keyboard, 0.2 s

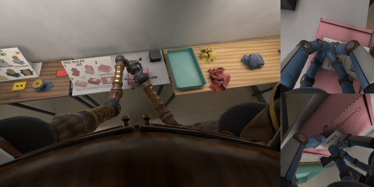R 5 927 527, -4 85 52, -6 -52 85, 16, tips 0 -18 178, 146 0 158, 0 17 179, -146 0 157. L 1 945 619, 56 81 18, 76 -42 -49, 4, tips 0 16 179, 14 6 179, 7 -7 173, -6 3 173. Base. Camera 1043, 0 93 37, 100 0 0

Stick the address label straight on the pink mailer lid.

R> d1 r3 s12 x1 L> r5
